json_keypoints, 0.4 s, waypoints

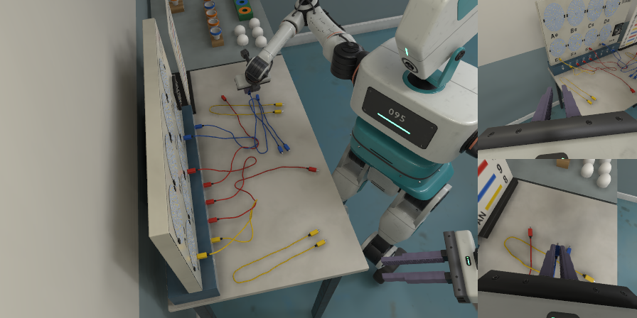R 157 -604 78, -21 -49 -85, -92 40 0, 12. L 464 227 307, 56 -66 -50, -76 -64 0, 24. Base. Camera 829 247 1087, -33 -49 -81, -76 65 -8
{"right": {"points": [182.7, -545.8, 179.9, 171.9, -610.4, 78.1, 142.6, -597.7, 78.1]}, "left": {"points": [396.9, 306.4, 367.1, 447.0, 212.9, 306.8, 480.8, 241.5, 306.9]}, "base": [0.0, 0.0, 0.000]}

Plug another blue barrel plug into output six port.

{"right": {"points": [243.5, -489.1, 239.1, 252.3, -540.6, 130.6, 232.3, -540.2, 130.6]}, "left": {"points": [396.7, 306.5, 366.9, 446.8, 213.0, 306.6, 480.6, 241.5, 306.7]}}
